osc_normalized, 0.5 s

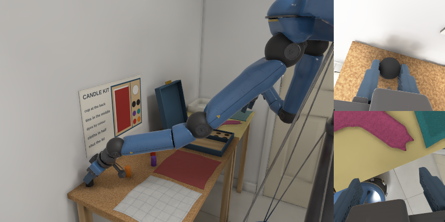R 427 -418 133, 26 0 -97, 0 -100 0, 94. L 641 626 42, 61 21 -77, 32 -95 0, 32. Base. Camera -150 1036 626, 63 -71 -33, -75 -66 0

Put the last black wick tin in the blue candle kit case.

[0.000, 0.000, 0.000, 0.000, 0.000, 0.000, -1.00, -0.067, -0.398, 0.316, 0.000, 0.002, -0.253, 0.50, 0.000, 0.000, 0.000]
